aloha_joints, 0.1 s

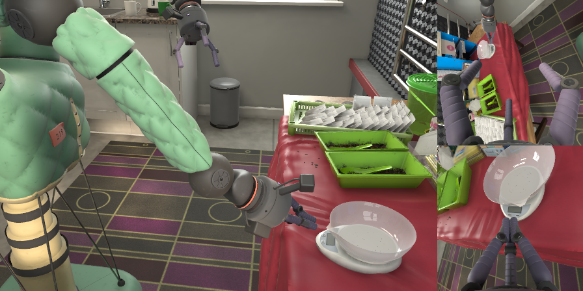R joints 18 60 23 59 115 21 20, 782 -213 66, 75 32 -58, 40 -91 2, 2. L joints 16 7 32 103 54 40 25, 508 137 294, 31 -70 -64, -93 -11 -34, 102. Torso joints 262. Camera 685 -824 532, -12 89 -45, 99 14 0
[0.279, 0.126, 0.558, 1.792, 0.936, 0.690, 0.437, 1.00, 0.309, 1.055, 0.405, 1.028, 2.004, 0.368, 0.355, 0.02, 0.262]

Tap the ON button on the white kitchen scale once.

[0.279, 0.127, 0.558, 1.791, 0.936, 0.690, 0.437, 1.00, 0.298, 1.099, 0.381, 0.997, 1.993, 0.358, 0.377, 0.00, 0.262]
